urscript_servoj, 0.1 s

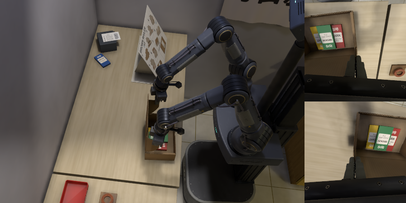R joints -37 43 -21 93 -8 47 14, 496 -50 189, 9 2 -100, -20 98 0, 2. L joints -34 38 -39 100 5 45 -13, 494 188 190, 9 -1 -100, 19 98 0, 2. Torso joints 553. Base. Camera 574 876 1485, -3 -58 -81, -100 -2 6
servoj([-0.6379, 0.7569, -0.3622, 1.6281, -0.1333, 0.8222, 0.2426]) # right
rq_move(251) # right
servoj([-0.5916, 0.6621, -0.6889, 1.7368, 0.0904, 0.7767, -0.2328]) # left
rq_move(251) # left
set_torso([0.553])
set_base([0.000, 0.000, 0.0000])

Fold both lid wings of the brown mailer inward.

servoj([-0.8002, 0.7514, -0.4929, 1.7633, -0.1140, 0.6430, 0.4855]) # right
rq_move(255) # right
servoj([-0.7114, 0.6384, -0.7689, 1.8878, 0.1199, 0.5789, -0.0319]) # left
rq_move(255) # left
set_base([0.000, 0.000, 0.0002])
